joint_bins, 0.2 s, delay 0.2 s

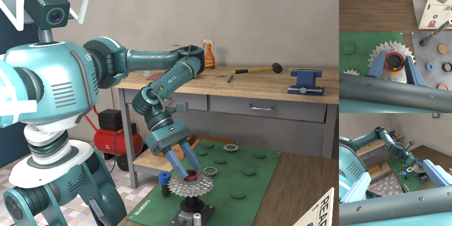R joints 13 43 53 128 -48 98 -13, 266 -289 389, 32 93 -19, 94 -34 -6, 110. L joints 90 18 -100 111 43 -74 -93, 488 -33 146, 65 -19 -74, -28 -96 0, 39. Torso joints 433. Base. Camera 792 -633 536, -47 82 -33, 88 48 -7

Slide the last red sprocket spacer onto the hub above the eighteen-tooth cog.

128 128 128 128 128 128 128 255 126 128 127 127 126 129 129 73 128 128 128 128
